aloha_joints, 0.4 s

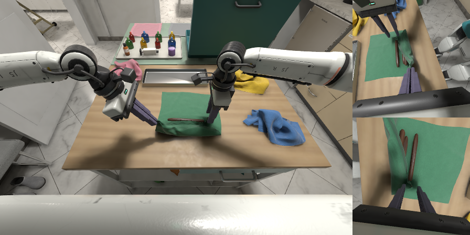R joints 87 35 -96 98 -94 83 -23, 464 -143 862, 0 0 -100, 100 -6 0, 40. L joints 93 51 -99 117 -78 58 -32, 399 84 919, 0 -47 -88, -100 6 -3, 2. Torso joints 352. Base. Head 0 55. Camera 142 0 1310, 57 0 -82, 0 -100 0
[1.617, 0.889, -1.725, 2.044, -1.369, 1.009, -0.564, 0.01, 1.511, 0.607, -1.670, 1.714, -1.636, 1.446, -0.394, 0.31, 0.352, 0.000, 0.000, 0.000, -0.001, 0.962]

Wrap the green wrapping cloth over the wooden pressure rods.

[1.617, 0.889, -1.725, 2.044, -1.369, 1.009, -0.564, 0.04, 1.476, 0.601, -1.687, 1.701, -1.668, 1.412, -0.395, 0.31, 0.352, 0.000, 0.000, 0.000, -0.001, 0.961]
